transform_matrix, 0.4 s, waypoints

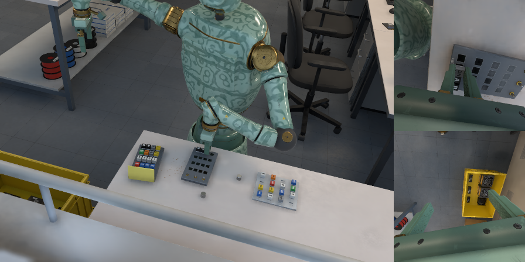R 442 -438 1054, 0 0 -100, 76 65 0, 110. L 359 183 778, 1 1 -100, 92 40 1, 17. Base. Camera 1284 802 1817, -61 -45 -65, -64 77 7
right matrix: -0.645 0.764 0.001 0.442 0.764 0.645 0.001 -0.438 0.000 0.001 -1.000 1.054; gripper: 0.110
left matrix: -0.398 0.917 0.011 0.359 0.917 0.398 0.011 0.183 0.006 0.014 -1.000 0.778; gripper: 0.017
base: 0.000 0.000 0.000

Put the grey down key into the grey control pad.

right matrix: -0.645 0.764 0.001 0.443 0.764 0.645 0.001 -0.438 0.000 0.001 -1.000 1.054
left matrix: -0.399 0.917 0.010 0.357 0.917 0.398 0.012 0.184 0.007 0.014 -1.000 0.764; gripper: 0.000
